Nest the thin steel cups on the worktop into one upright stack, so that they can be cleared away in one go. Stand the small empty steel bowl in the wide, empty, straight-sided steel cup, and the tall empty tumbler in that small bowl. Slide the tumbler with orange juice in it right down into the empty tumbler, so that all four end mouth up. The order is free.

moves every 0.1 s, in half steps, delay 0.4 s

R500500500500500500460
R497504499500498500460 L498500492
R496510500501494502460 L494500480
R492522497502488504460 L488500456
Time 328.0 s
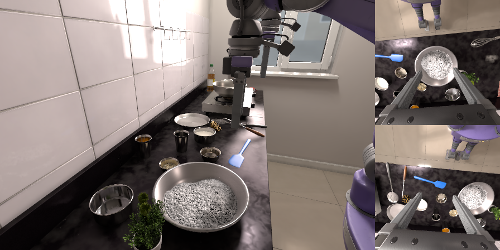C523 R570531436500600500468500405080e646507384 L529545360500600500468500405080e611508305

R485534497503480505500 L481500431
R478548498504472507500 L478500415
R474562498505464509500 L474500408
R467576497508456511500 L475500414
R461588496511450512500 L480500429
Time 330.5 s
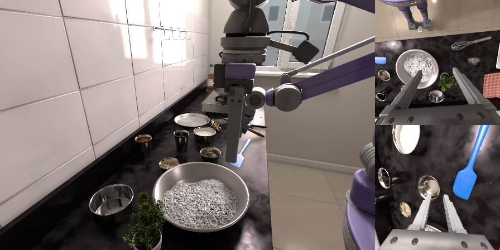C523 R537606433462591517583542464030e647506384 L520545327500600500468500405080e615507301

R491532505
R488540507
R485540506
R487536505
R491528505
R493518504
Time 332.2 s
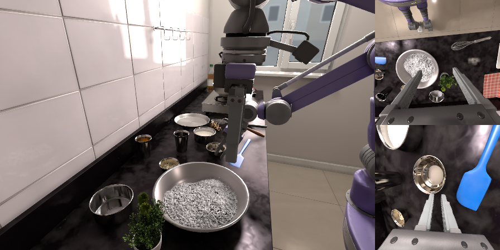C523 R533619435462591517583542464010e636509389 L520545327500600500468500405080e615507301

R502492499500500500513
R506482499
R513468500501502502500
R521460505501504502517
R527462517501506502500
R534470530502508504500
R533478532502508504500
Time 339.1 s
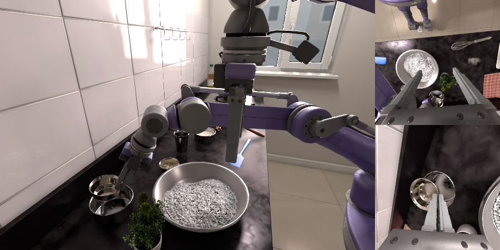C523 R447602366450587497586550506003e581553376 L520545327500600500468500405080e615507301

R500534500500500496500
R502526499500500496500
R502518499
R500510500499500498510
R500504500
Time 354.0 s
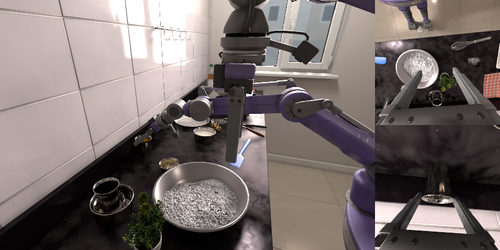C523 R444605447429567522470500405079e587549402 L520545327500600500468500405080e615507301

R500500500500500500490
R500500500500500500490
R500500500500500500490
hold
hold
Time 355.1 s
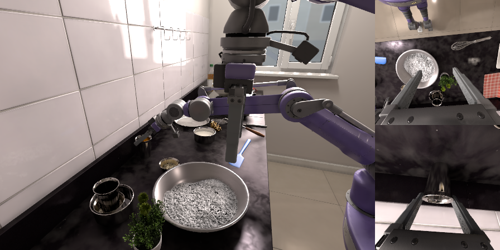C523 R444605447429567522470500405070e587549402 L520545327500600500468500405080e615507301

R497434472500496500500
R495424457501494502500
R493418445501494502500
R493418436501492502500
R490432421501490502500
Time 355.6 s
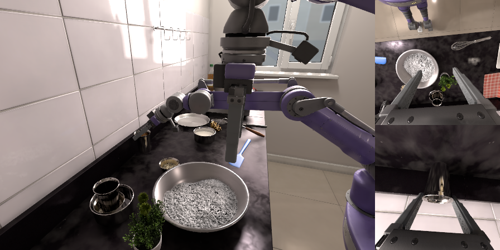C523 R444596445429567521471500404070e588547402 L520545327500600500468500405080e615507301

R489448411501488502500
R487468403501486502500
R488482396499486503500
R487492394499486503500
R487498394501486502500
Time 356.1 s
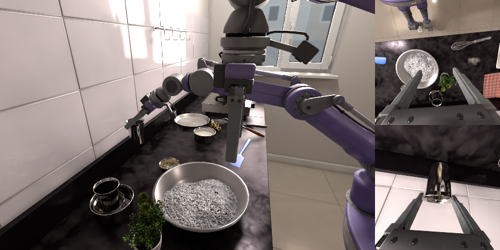C523 R442575427427566516479500402070e588545396 L520545327500600500468500405080e615507301

R487502394500486500500
R489502393500486500500
R489504402499486503500
R490506413499488503500
R492508425500490500500
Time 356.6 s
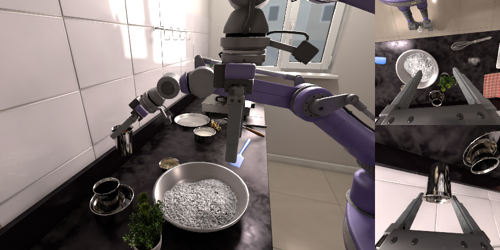C523 R438572398424565507492500400070e588542387 L520545327500600500468500405080e615507301

R492508434500492500500
R495508448500492500500
R497506461500494500500
R498504474
R498502483498498501500
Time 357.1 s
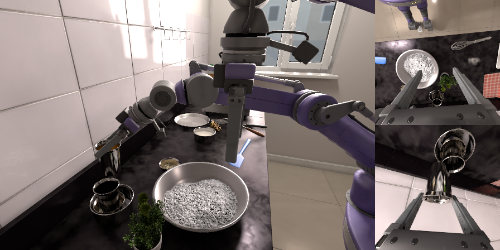C523 R435574374424565498503500400070e586545380 L520545327500600500468500405080e615507301

hold
hold
hold
hold
R500508500502500499500
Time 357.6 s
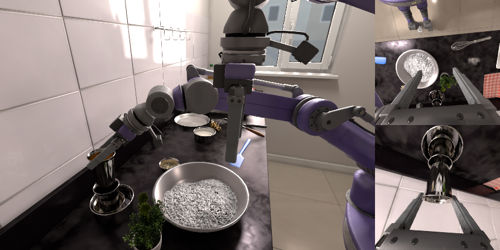C523 R434576365424564494507499400070e584548376 L520545327500600500468500405080e615507301

R498520501
R498534501501500497500
R498544501
R498548501501500497500
R498546501
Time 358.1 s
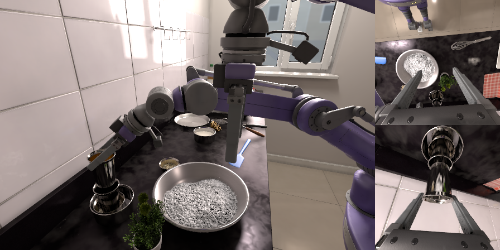C523 R434577365424565495507500400070e584548376 L520545327500600500468500405080e615507301

R500540500501500497500
R500530500
R500522500499500498500
R500516500
hold
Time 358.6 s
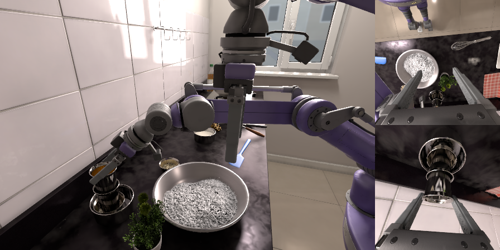C523 R433589365425566495507501400070e584548376 L520545327500600500468500405080e615507301

hold
hold
R500502500500500500510
hold
hold
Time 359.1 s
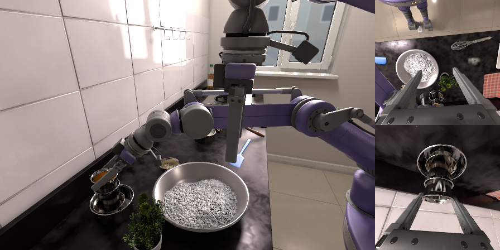C523 R433594365426567495507500400070e583549377 L520545327500600500468500405080e615507301

hold
hold
hold
R503494501
R507486501
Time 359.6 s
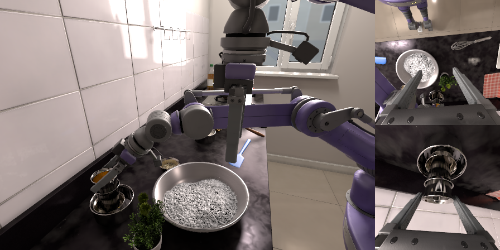C523 R433594365426567495507500400080e583549377 L520545327500600500468500405080e615507301

R513470500
R522450499
R537440501
R552438504
R561440504
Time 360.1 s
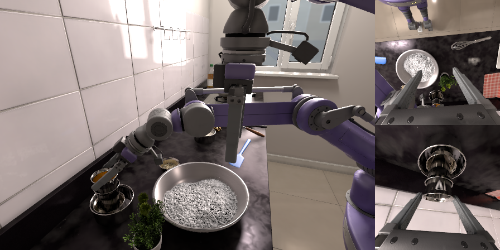C523 R434592366426567495507500400080e584548377 L520545327500600500468500405080e615507301

R565444504
R561452504
R550462505
R536474504
R522484502
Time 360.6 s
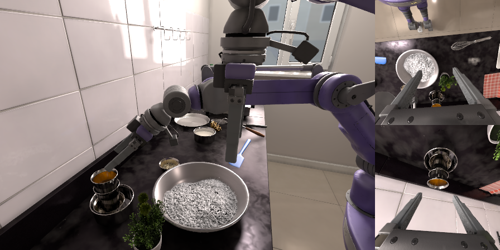C523 R447575366426567495507500400080e596532378 L520545327500600500468500405080e615507301

R510492502
hold
R500500500
hold
hold
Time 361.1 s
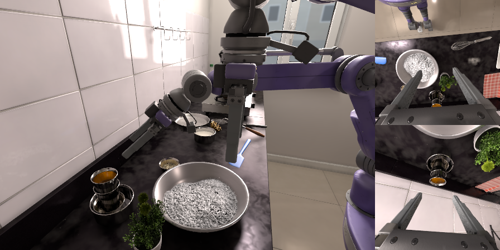C523 R458567367426567495507500400080e608522379 L520545327500600500468500405080e615507301

hold
hold
hold
hold
hold
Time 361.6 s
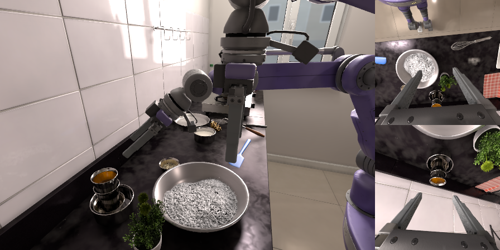C523 R458567367426567495507500400080e608521380 L520545327500600500468500405080e615507301

hold
hold
hold
hold
hold
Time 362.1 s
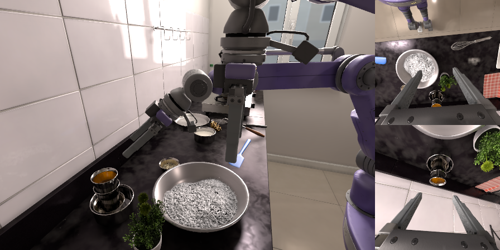C523 R458567367426567495507500400080e608521380 L520545327500600500468500405080e615507301

done
